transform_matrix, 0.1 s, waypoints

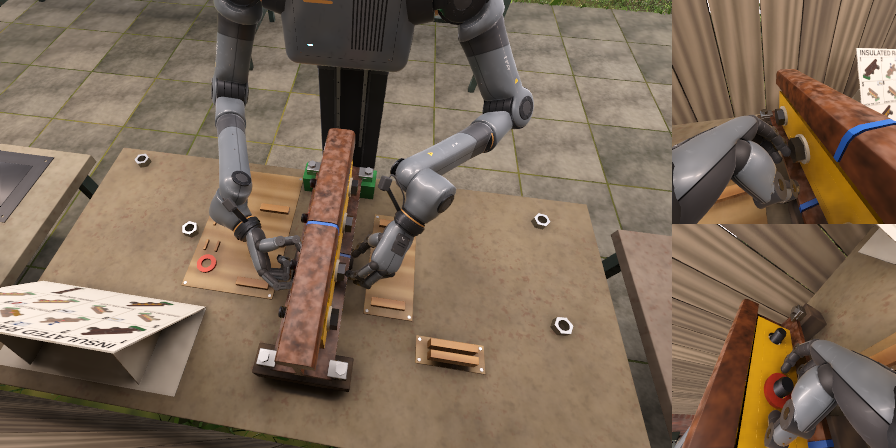R 551 -37 109, 3 100 0, 91 -3 -42, 36, tips 17 11 114, 27 82 117, 6 43 72, -13 40 64. L 531 84 113, 1 -61 -79, -100 0 -1, 34, tips 16 -21 123, 26 -72 124, 6 -72 125, -13 -40 66. Base. Camera 840 88 795, -51 -8 -86, -15 99 0
right matrix: 0.418 0.908 0.031 0.551 -0.016 -0.027 1.000 -0.037 0.908 -0.418 0.003 0.109; gripper: 0.036; thumb: 0.017 0.011 0.114; index: 0.027 0.082 0.117; middle: 0.006 0.043 0.072; ring: -0.013 0.040 0.064
left matrix: -0.001 -1.000 0.009 0.531 -0.793 -0.005 -0.610 0.084 0.610 -0.008 -0.793 0.113; gripper: 0.034; thumb: 0.016 -0.021 0.123; index: 0.026 -0.072 0.124; middle: 0.006 -0.072 0.125; ring: -0.013 -0.040 0.066
base: 0.000 0.000 0.000

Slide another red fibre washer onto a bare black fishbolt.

right matrix: 0.419 0.908 0.021 0.550 -0.012 -0.018 1.000 -0.056 0.908 -0.419 0.004 0.111; gripper: 0.043; thumb: 0.017 0.008 0.115; index: 0.027 0.088 0.119; middle: 0.006 0.044 0.075; ring: -0.013 0.040 0.065
left matrix: -0.008 -1.000 -0.001 0.531 -0.793 0.007 -0.610 0.082 0.610 -0.005 -0.793 0.113; gripper: 0.035; index: 0.026 -0.075 0.125; middle: 0.006 -0.073 0.125; ring: -0.013 -0.040 0.067
base: 0.000 0.000 0.002
